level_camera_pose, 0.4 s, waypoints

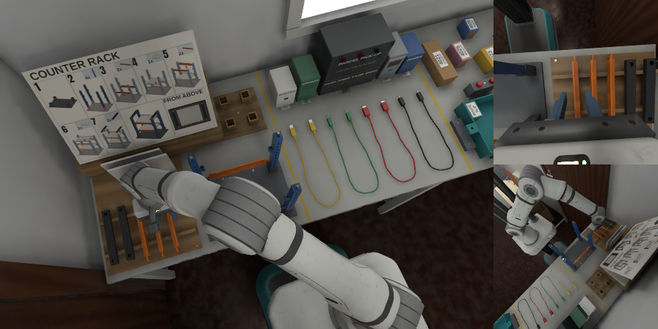R -237 1002 174, 8 97 -23, -95 0 -31, 34. Camera 1894, -1 95 32, 100 1 0
R441750293508597477405500469034

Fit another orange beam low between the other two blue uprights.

R441764293507597477404500471034
